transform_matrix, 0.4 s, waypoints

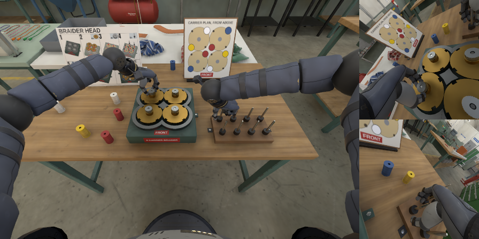R 548 -182 69, 0 0 -100, 53 -85 0, 44, tips 15 17 124, 24 76 126, 7 77 125, -10 41 66, -22 40 59. L 659 136 110, 0 0 -100, -71 70 0, 22, tips 15 -28 123, 24 -68 125, 6 -62 124, -10 -41 62, -22 -40 56. Base. Head 0 52. Camera 127 0 570, 62 0 -79, 0 -100 0
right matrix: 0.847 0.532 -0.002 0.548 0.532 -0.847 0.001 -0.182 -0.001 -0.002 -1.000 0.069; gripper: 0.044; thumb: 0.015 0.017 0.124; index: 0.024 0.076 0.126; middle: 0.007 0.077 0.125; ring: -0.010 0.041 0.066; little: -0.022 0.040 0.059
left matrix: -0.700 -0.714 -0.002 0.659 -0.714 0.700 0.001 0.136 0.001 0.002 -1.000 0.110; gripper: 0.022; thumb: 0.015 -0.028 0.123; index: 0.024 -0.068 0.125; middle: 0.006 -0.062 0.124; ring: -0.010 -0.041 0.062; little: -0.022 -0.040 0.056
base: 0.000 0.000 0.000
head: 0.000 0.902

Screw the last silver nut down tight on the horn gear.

right matrix: 0.849 0.529 0.000 0.547 0.529 -0.849 0.002 -0.181 0.001 -0.002 -1.000 0.070; gripper: 0.045; thumb: 0.014 0.017 0.125; little: -0.022 0.040 0.060
left matrix: -0.989 -0.151 -0.003 0.657 -0.151 0.989 0.001 0.133 0.003 0.001 -1.000 0.109; gripper: 0.004; thumb: 0.015 -0.038 0.121; index: 0.023 -0.057 0.123; middle: 0.006 -0.058 0.123; ring: -0.010 -0.041 0.061; little: -0.021 -0.040 0.054
